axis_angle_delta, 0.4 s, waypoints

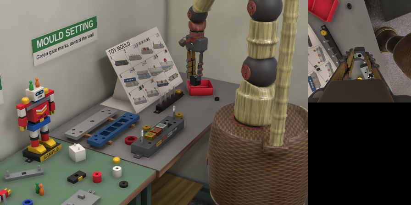R 286 -404 196, 0 -1 -100, -75 67 -1, 35. Base. Camera 149 1698 1017, 14 -90 -42, -99 -15 0

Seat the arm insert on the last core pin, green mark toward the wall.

position: 6.8 14.1 -0.1; rotation: 0.05 -0.01 1.00 14.0; gripper: 2.6
base: 0.0 0.0 0.0
